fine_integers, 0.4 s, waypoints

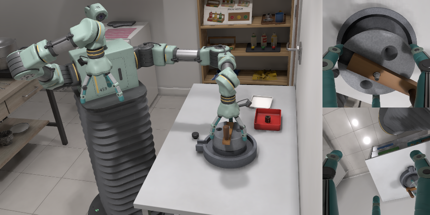R 440 -108 393, 0 0 -100, 0 100 0, 142, tips 0 -82 147, 71 41 147, -71 41 147. L 548 358 108, 0 0 -100, 94 34 0, 135, tips 0 76 147, 65 -37 147, -65 -38 147. Base. Camera 1614 -349 953, -82 32 -48, 42 90 -11
44011,-10752,39332,-24,-31382,14,14210,0,-8181,14668,7069,4080,14674,-7069,4079,14674,54755,35772,10799,-18092,-25683,-6,13496,0,7640,14738,6496,-3692,14693,-6499,-3808,14699,0,0,0

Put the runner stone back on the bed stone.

43909,-10864,39382,-23,-31403,-8,14210,0,-8180,14669,7068,4080,14675,-7068,4079,14675,54671,35591,10799,-17959,-25790,84,12542,0,7746,14737,6623,-3701,14683,-6596,-3827,14697,-3,0,3
